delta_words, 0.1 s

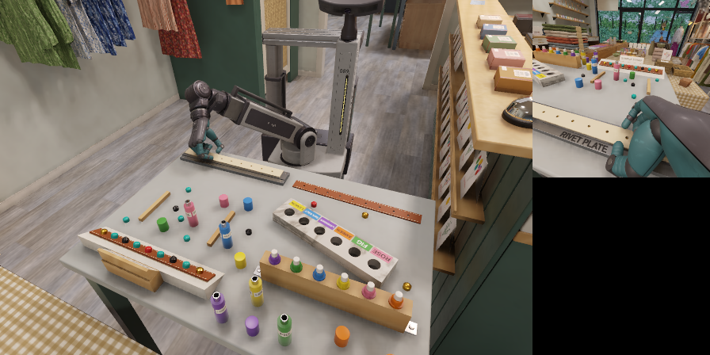R -192 560 823, 49 84 -25, -46 1 -89, 8, tips 17 27 104, 18 67 106, 6 34 77, -8 30 70, -17 31 62. Base. Camera 581, -3 62 78, 100 5 0

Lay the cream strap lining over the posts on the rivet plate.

R down 1 tipaway 0 close 8t500502498i500496499m500500501r500500498l501500501 B500500500
